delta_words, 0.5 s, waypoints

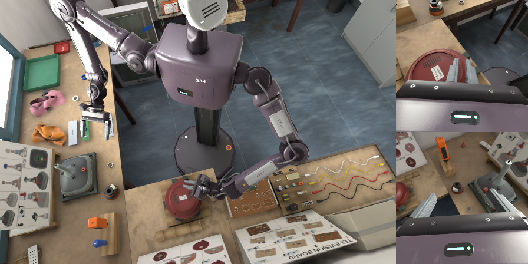R -523 951 427, -15 57 -81, -98 0 19, 110. L -98 1124 230, -78 57 25, 34 6 94, 13. Base. Camera 1255, -3 91 42, 100 3 0

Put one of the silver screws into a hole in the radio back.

R right 3 up 1 near 1 tipaway 0 L right 3 tipaway 0 B501490487
